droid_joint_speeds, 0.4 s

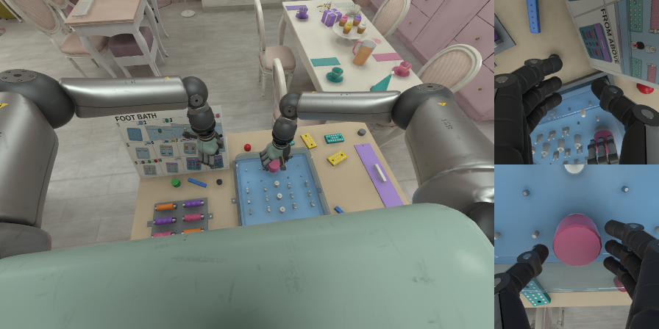R joints 73 36 -100 98 -71 -17 58, 476 -173 92, 0 1 -100, -4 100 1, 63, tips 0 -41 145, 23 38 147, 0 40 147, -23 39 146. L joints 86 21 -107 94 -72 -6 -44, 499 80 153, 0 0 -100, 89 -46 0, 32, tips 0 26 145, 23 -24 147, 0 -24 146, -23 -24 147. Torso joints 855. Base. Camera 120 -9 782, 46 -6 -89, -12 -99 0

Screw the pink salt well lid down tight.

[0.21, -0.02, -0.22, 0.09, 0.10, 0.11, -2.04, 0.50, 0.000, 0.000, 0.000, 0.000, 0.000, 0.000, 0.000, 0.000, 0.000, 0.000, 0.000, 0.000, 0.00, 0.00, 0.00, 0.00, 0.00, 0.00, 0.00, 0.75, 0.000, 0.000, 0.000, 0.000, 0.000, 0.000, 0.000, 0.000, 0.000, 0.000, 0.000, 0.000, 0.001, 0.000, 0.000, 0.000]
